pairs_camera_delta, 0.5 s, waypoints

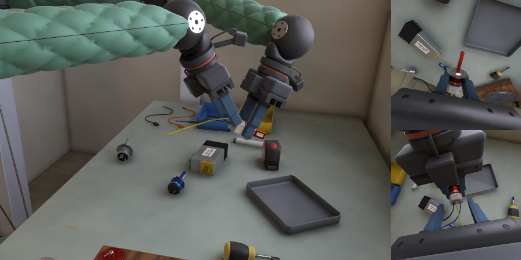R 68 -33 772, 45 74 50, 35 37 -86, 55. L 103 -2 798, -43 88 20, 34 37 -86, 29. Camera 440, 3 -93 -38

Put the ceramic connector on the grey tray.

R: position x=+12 y=+19 z=+10 rotation rx=+0.1 ry=+0.0 rz=-0.1 | L: position x=+0 y=+0 z=+0 grip=-28
